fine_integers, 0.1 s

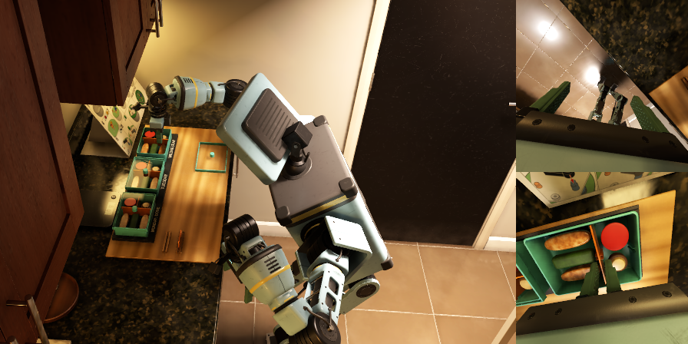R 522 -513 55, 0 0 -100, -21 -98 0, 13. L 343 318 208, 0 0 -100, 35 -94 0, 110. Base. Camera 518 1207 1446, -17 -72 -67, -98 18 6
52181,-51303,5507,-31232,3371,-40,1257,34268,31781,20760,30920,5508,68,11000,0,0,0

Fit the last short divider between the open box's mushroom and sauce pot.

52173,-51128,6833,-31237,3300,-41,1257,34278,31792,20777,30921,5506,68,11000,-13,-7,-1
